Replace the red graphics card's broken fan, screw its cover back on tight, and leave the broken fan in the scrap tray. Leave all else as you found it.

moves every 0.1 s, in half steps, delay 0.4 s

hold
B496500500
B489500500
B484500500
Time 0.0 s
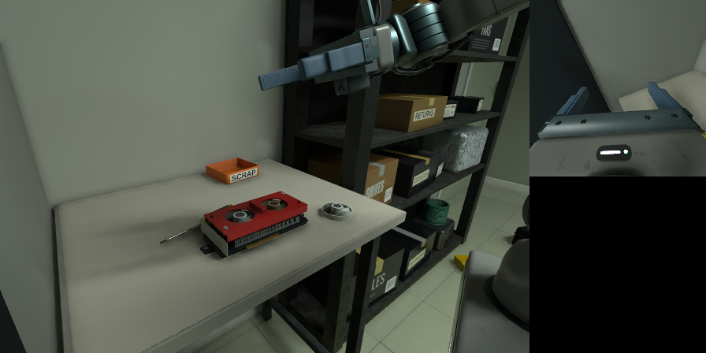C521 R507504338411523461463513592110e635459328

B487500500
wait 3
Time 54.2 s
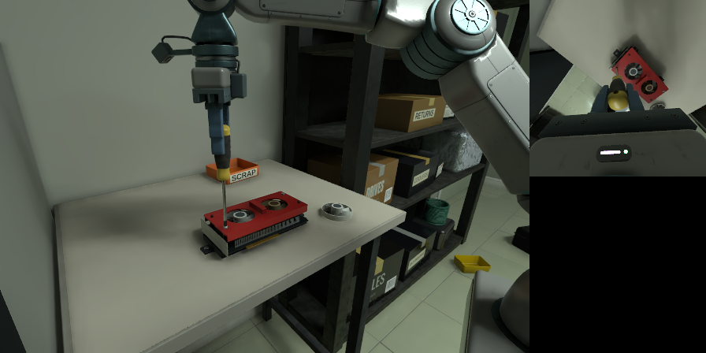C521 R485534362499600500508500600031e571491363

R500494500502552500500
R500498500500570500500
R502498502500590500500
R500498500502602500500
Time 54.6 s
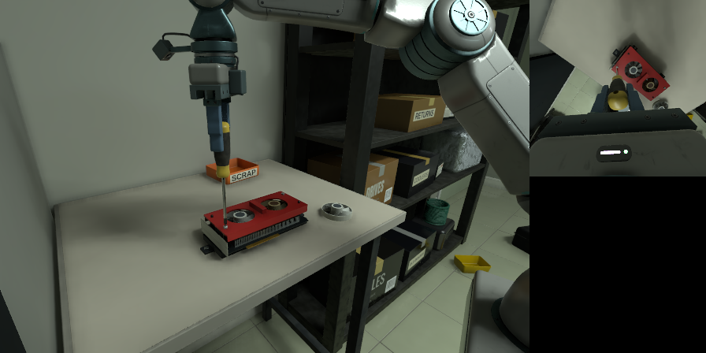C521 R484533362500600500514500599031e571491363

R500500500502610500500
R502500500502612500500
R502498502502612500500
R500498500502612498500
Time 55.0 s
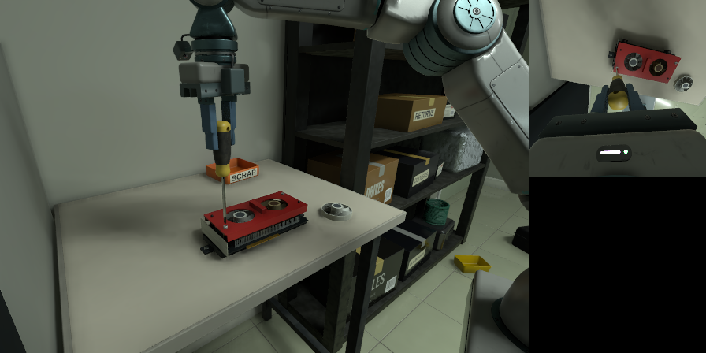C521 R484532362500600500566500575031e571490360

R500498500500612500500
R500500500502612500500
R502498500502612500500
R500500500502612500500
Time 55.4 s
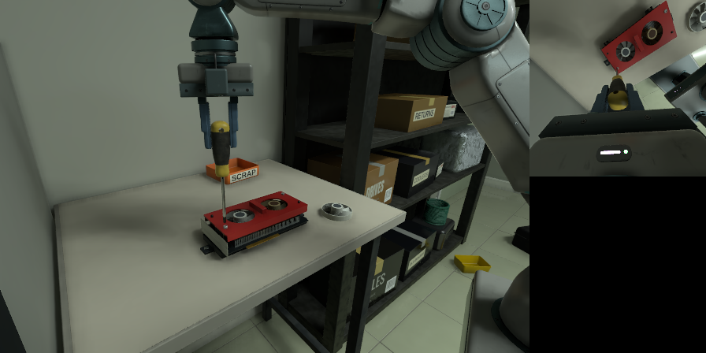C521 R484532362500600500600500504031e571488356

R500500500500612500500
R500498500500612500500
R500498500502612500500
R500498500502612500500
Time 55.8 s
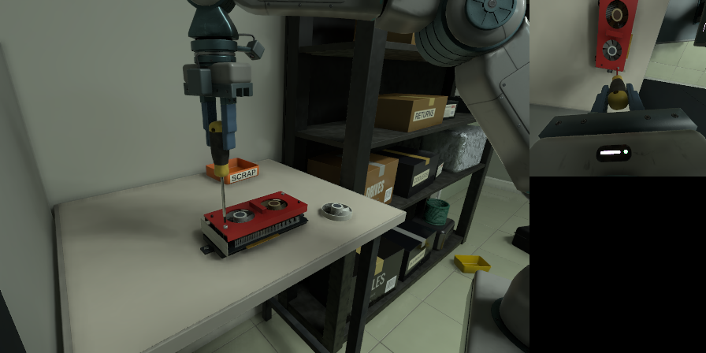C521 R484532362500600500572500431031e571487352

R500498500502612500500
R500500500500612500500
R502500500500612500500
R502498500502612500500
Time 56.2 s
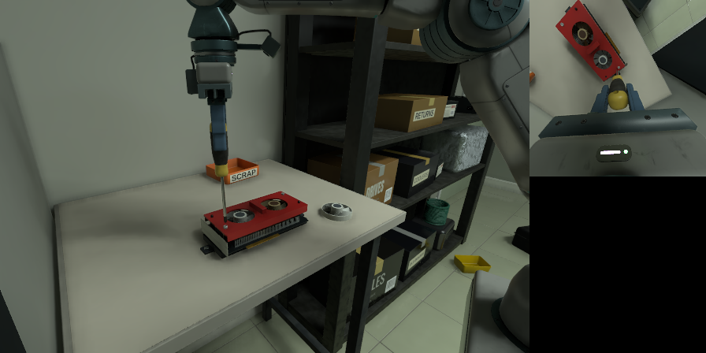C521 R484532362500600500499500400031e571486349

R500498502502612498500
R500500500502612500500
R500500500500612500500
R502498500502612500500
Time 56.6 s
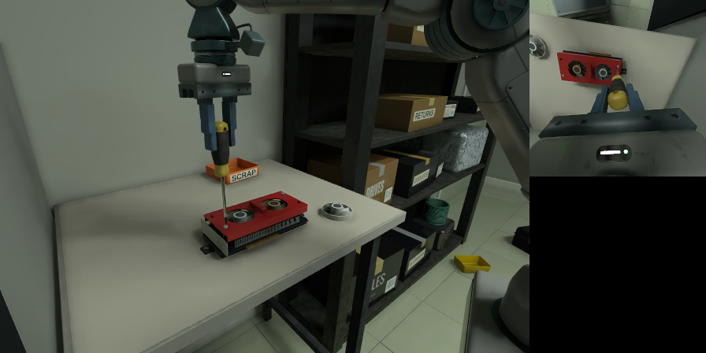C521 R484532362500600500427500431031e570486346

R500498500502614500500
R500500500502612500500
R500498500502612500500
R500500500502612500500
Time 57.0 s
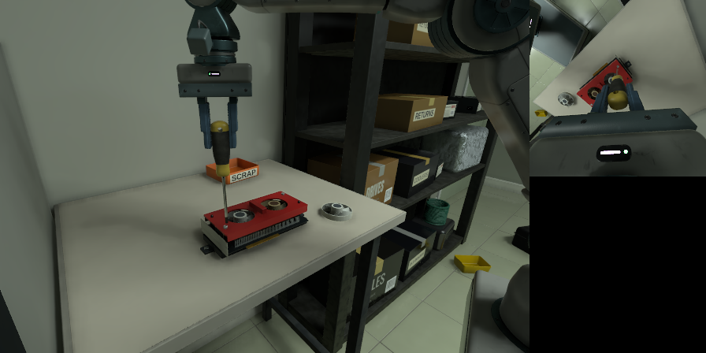C521 R485532362500600500400500505031e569486343

R500498500502612500500
R502498500502610500500
R500498502502600500500
R500498500502582500500
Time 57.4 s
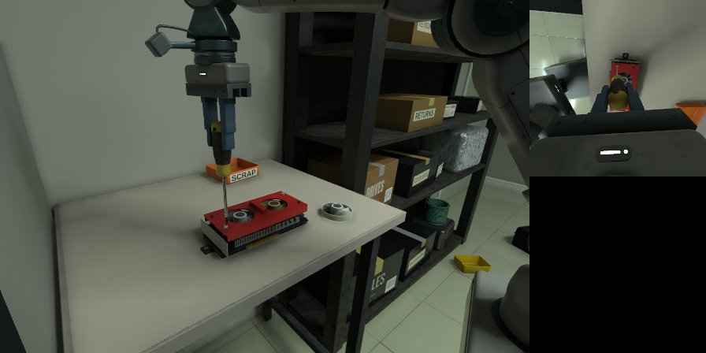C521 R484532362500600500435500576031e568486340

R500498500500548500500
hold
R500500502500502500500
hold
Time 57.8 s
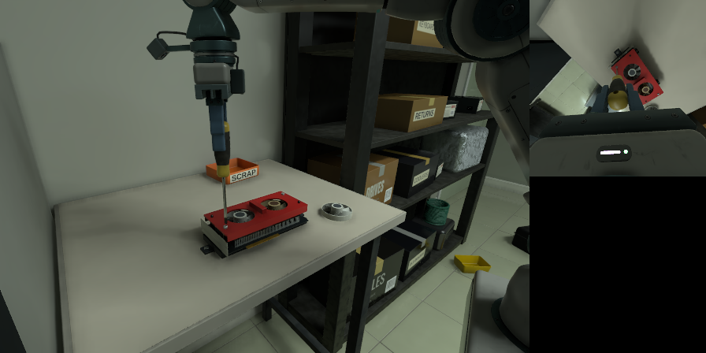C521 R484532362500600500504500600031e567487337

hold
R502498500
R502500500
R500502498
R500506498
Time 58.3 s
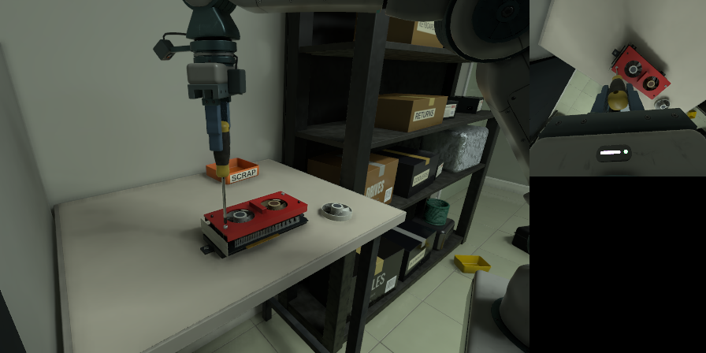C521 R484532362500600500518500598031e567487336

R500512500
R500510500500492500500
R500506498500478500500
R500506498500458500500
R500506498498440500500
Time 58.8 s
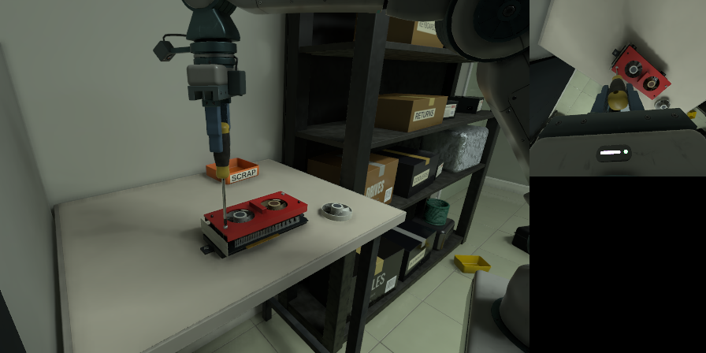C521 R484533362500600500518500598031e567487336

R500506500498420500500
R500506500498402498500
R500506500498392498500
R500506500498390498500
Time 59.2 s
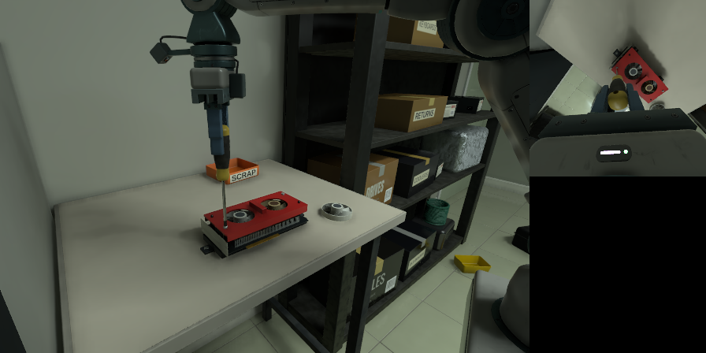C521 R484534361500600501503499600031e568486336

R500506500498390498500
R502506500498388498500
R502506500498388498500
R502506500500388498500
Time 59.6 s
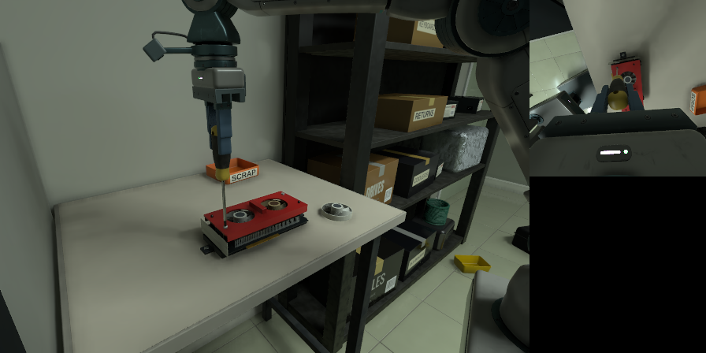C521 R484534361499600500441499581031e568486338

R500506500500390498500
R500506502500390498500
R500506502498388498500
R500506502500388498500
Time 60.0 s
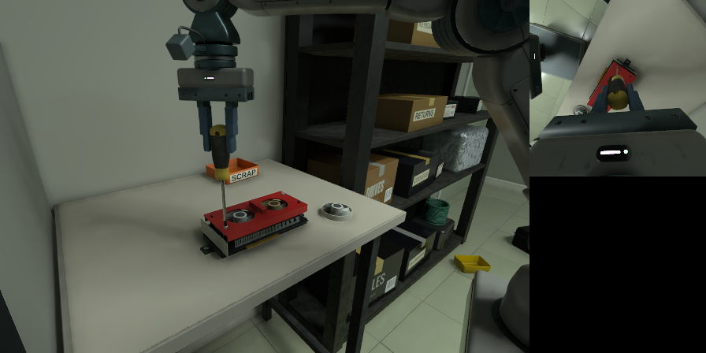C521 R484534361499600500401499515031e570486342

R500506502500388500500
R500506502500388500500
R501506504500390500500
R500506502500390500500
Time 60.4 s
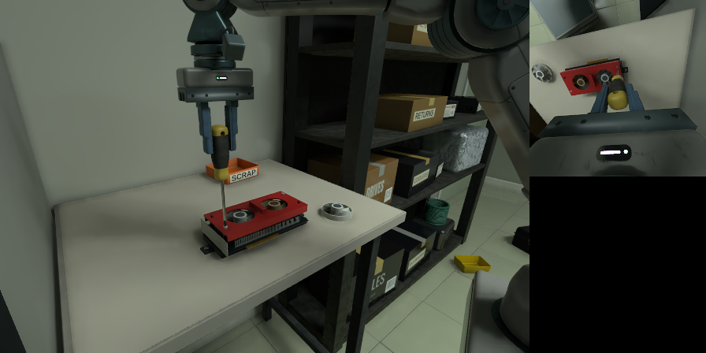C521 R484534361499600500420499440031e570486345

R500506502500388500500
R498506502500388500500
R498506502500388500500
R498506502500390500500
